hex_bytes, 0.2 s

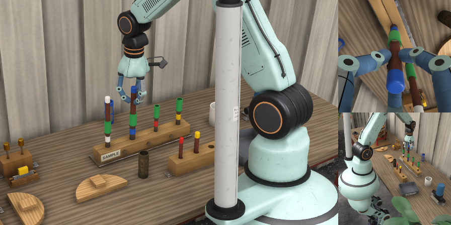R -65 852 1493, 1 100 -1, -35 -1 -94, 12, tips 0 -14 146, 12 7 146, -12 7 146. Base. Camera 1046, 3 51 86, 100 -5 0

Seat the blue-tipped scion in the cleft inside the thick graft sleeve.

7FD7FF83C800800800FFF800800800800800800800800800800800800
